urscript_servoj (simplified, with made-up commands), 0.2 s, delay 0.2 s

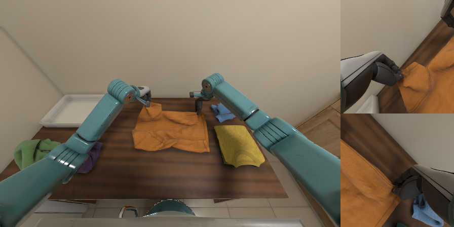R joints 64 19 -51 68 42 -87 34, 586 -164 858, -37 0 -93, 93 0 -37, 0, tips 17 44 122, 22 57 125, 4 53 124. L joints 47 19 -35 101 19 -78 26, 595 121 934, 17 -4 -99, -96 22 -17, 0, tips 20 -45 122, 21 -55 126, 5 -47 122. Torso joints 300. Base. Head 0 49. Camera 149 0 1353, 66 0 -75, 0 -100 0
right: servoj([1.1153, 0.3352, -0.8934, 1.1908, 0.7349, -1.5105, 0.5970])
right: rq_move(255)
right: set_thumb([0.017, 0.044, 0.122])
right: set_index([0.022, 0.057, 0.125])
right: set_middle([0.004, 0.053, 0.124])
left: servoj([0.8126, 0.3400, -0.6112, 1.7561, 0.3397, -1.3574, 0.4597])
left: rq_move(255)
left: set_thumb([0.020, -0.045, 0.122])
left: set_index([0.021, -0.055, 0.126])
left: set_middle([0.005, -0.047, 0.122])
set_torso([0.300])
set_base([0.000, 0.000, 0.0000])
set_head([-0.0007, 0.8495])

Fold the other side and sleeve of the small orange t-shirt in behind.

right: servoj([1.1490, 0.2832, -0.8961, 1.0555, 0.7488, -1.4898, 0.5425])
right: set_thumb([0.020, 0.074, 0.105])
right: set_index([0.019, 0.033, 0.113])
right: set_middle([0.005, 0.043, 0.119])
left: servoj([0.8362, 0.2978, -0.6166, 1.5322, 0.3120, -1.1568, 0.4138])
left: set_thumb([0.021, -0.074, 0.105])
left: set_index([0.019, -0.030, 0.113])
left: set_middle([0.005, -0.042, 0.119])
set_head([0.0012, 0.8501])
